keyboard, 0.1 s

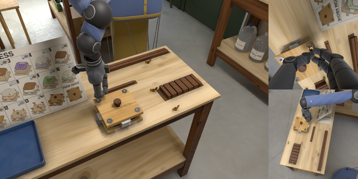R -139 657 656, 3 99 15, -1 -15 99, 0, tips 0 -7 176, 15 8 178, -15 5 177. Base. Camera 1626, 0 70 71, 100 0 0

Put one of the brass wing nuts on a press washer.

> f2 w1 thumb 0 -2 2 index 0 2 1 middle 0 3 1
